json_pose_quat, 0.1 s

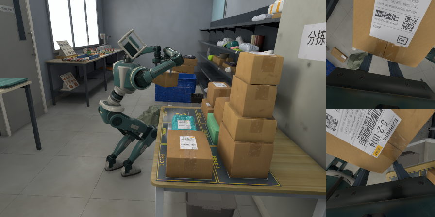R 369 -74 952, -4 -4 -100, 79 -61 0, 65. L 410 133 956, 16 6 -98, -98 -13 -17, 44. Base. Camera -654 -1723 1307, 49 81 -34, 86 -51 3
{"right": {"position": [0.369, -0.074, 0.952], "rotation": [0.011, 0.897, 0.440, -0.025], "gripper": 0.065}, "left": {"position": [0.410, 0.133, 0.956], "rotation": [0.078, -0.751, 0.655, -0.041], "gripper": 0.044}, "base": [0.000, 0.000, 0.000]}

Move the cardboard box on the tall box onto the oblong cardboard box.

{"right": {"position": [0.367, -0.069, 0.955], "rotation": [0.010, 0.894, 0.449, -0.017], "gripper": 0.059}, "left": {"position": [0.409, 0.128, 0.959], "rotation": [0.076, -0.755, 0.649, -0.045]}, "base": [-0.044, -0.031, 0.000]}
